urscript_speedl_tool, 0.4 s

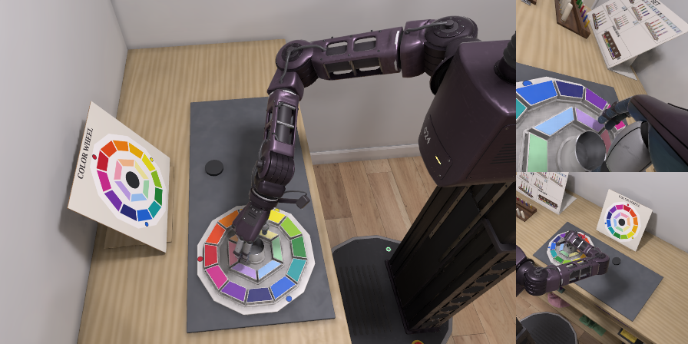R -22 819 392, 0 100 0, -61 0 -79, 66, tips 13 -1 105, 20 78 106, 5 79 106, -8 34 50, -18 34 45. Base. Camera 893, -1 81 59, 100 2 0

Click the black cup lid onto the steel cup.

speedl(in_tool([-0.113, -0.061, -0.032, 0.00, 0.00, 0.05]), a=5)
rq_move(35)
set_thumb([0.000, 0.000, 0.000])
set_index([0.000, 0.000, 0.000])
set_middle([0.000, 0.000, 0.000])
set_ring([0.000, 0.001, 0.010])
set_little([0.002, -0.003, 0.004])
set_base([0.000, 0.000, 0.000])
